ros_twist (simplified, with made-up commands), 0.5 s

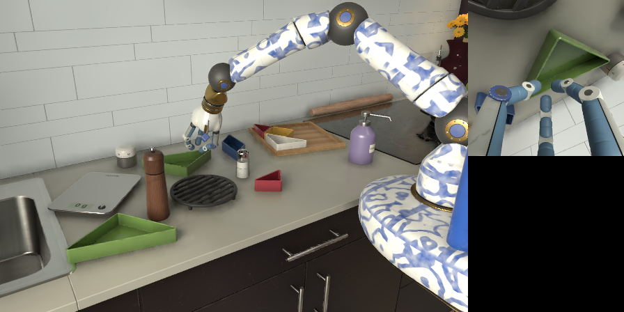R 639 343 80, 47 9 -88, 76 47 46, 17, tips 0 -17 146, 15 9 146, -14 8 147. Base. Camera -367 824 500, 79 -48 -38, -52 -85 -1

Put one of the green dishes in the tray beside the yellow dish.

twist: {linear: {x: -0.005, y: 0.011, z: -0.010}, angular: {x: -0.05, y: -0.01, z: 0.06}}
gripper: {position: 0.018}
thumb: {thumb_x: 0.000, thumb_y: 0.000, thumb_z: 0.000}
index: {index_x: 0.000, index_y: 0.000, index_z: 0.000}
middle: {middle_x: 0.000, middle_y: 0.000, middle_z: 0.000}
cmd_vel: {linear: {x: 0.000, y: 0.000}, angular: {z: 0.000}}
